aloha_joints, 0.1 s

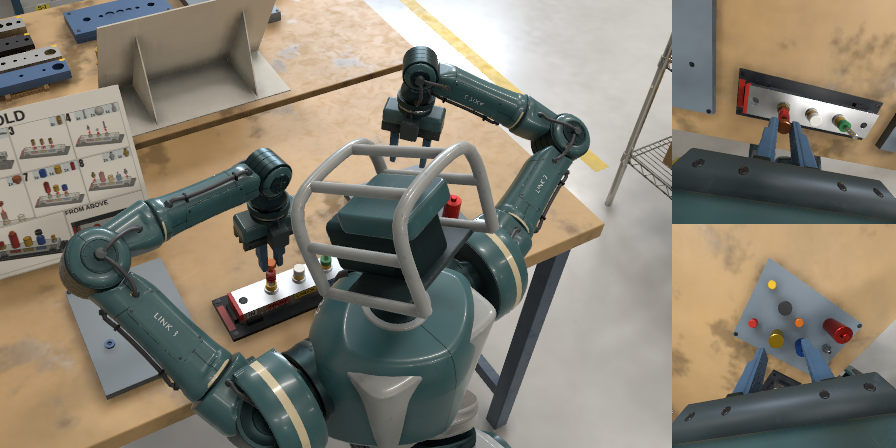R joints 125 74 -94 115 -67 113 -78, 341 -341 146, 0 0 -100, -83 -55 0, 48. L joints 124 20 -93 113 123 -86 79, 312 16 118, 1 0 -100, -19 -98 0, 17. Torso joints 255. Base. Camera -429 535 1138, 52 -47 -72, -64 -76 3
[2.168, 0.352, -1.630, 1.971, 2.140, -1.496, 1.386, 0.16, 2.188, 1.296, -1.633, 2.008, -1.175, 1.972, -1.370, 0.44, 0.255, 0.000, 0.000, 0.000]

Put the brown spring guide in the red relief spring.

[2.166, 0.352, -1.632, 1.972, 2.138, -1.494, 1.386, 0.00, 2.188, 1.296, -1.633, 2.008, -1.175, 1.972, -1.370, 0.44, 0.255, 0.000, 0.000, 0.000]
